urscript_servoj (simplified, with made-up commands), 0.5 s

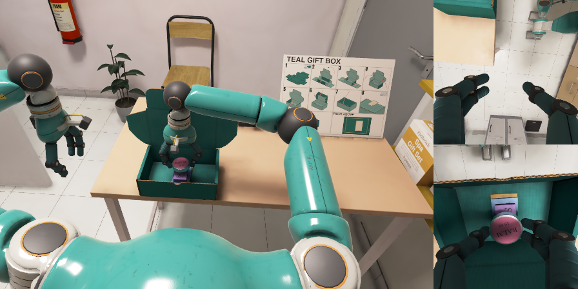R joints 132 34 -74 89 102 -94 -6, 476 65 80, 1 2 -100, -1 100 2, 47, tips 0 -33 146, 12 32 146, -12 31 147. L joints 112 107 -43 125 -56 109 -122, 355 321 182, -1 0 -100, -100 -4 1, 54, tips 0 36 146, 12 -35 147, -12 -35 147. Torso joints 310. Base. Camera -104 -53 667, 75 2 -66, 5 -100 4
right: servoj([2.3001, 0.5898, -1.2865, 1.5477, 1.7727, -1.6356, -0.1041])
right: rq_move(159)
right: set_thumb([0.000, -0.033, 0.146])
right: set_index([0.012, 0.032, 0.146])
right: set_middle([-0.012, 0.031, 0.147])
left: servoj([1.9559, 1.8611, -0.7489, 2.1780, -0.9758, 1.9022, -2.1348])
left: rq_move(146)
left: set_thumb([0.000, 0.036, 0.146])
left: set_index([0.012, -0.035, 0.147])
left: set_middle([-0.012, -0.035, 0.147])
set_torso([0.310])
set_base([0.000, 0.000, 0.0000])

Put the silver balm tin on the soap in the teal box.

right: servoj([2.2690, 0.5882, -1.2984, 1.5667, 1.7432, -1.6097, -0.0979])
right: rq_move(153)
right: set_thumb([0.000, -0.035, 0.146])
right: set_index([0.012, 0.035, 0.147])
right: set_middle([-0.012, 0.033, 0.147])
